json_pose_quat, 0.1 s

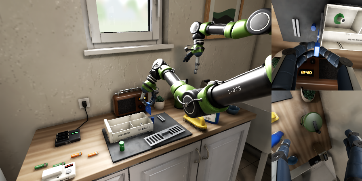R 818 -105 332, 38 5 -92, 92 -15 37, 126, tips 0 -75 146, 12 74 147, -12 74 147. L 747 247 147, 13 0 -99, -5 100 -1, 6, tips 0 12 145, 12 -11 146, -12 -11 146. Camera 5 574 533, 89 -30 -35, -33 -94 -5
{"right": {"position": [0.818, -0.105, 0.332], "rotation": [0.108, 0.742, 0.641, 0.161], "gripper": 0.126, "thumb": [0.000, -0.075, 0.146], "index": [0.012, 0.074, 0.147], "middle": [-0.012, 0.074, 0.147]}, "left": {"position": [0.747, 0.247, 0.147], "rotation": [0.067, -0.027, 0.997, -0.001], "gripper": 0.006, "thumb": [0.000, 0.012, 0.145], "index": [0.012, -0.011, 0.146], "middle": [-0.012, -0.011, 0.146]}}

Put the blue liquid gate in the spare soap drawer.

{"left": {"position": [0.750, 0.316, 0.147], "rotation": [0.069, -0.026, 0.997, 0.002], "gripper": 0.000, "thumb": [0.000, -0.002, 0.138], "index": [0.012, 0.002, 0.141], "middle": [-0.012, 0.002, 0.141]}}
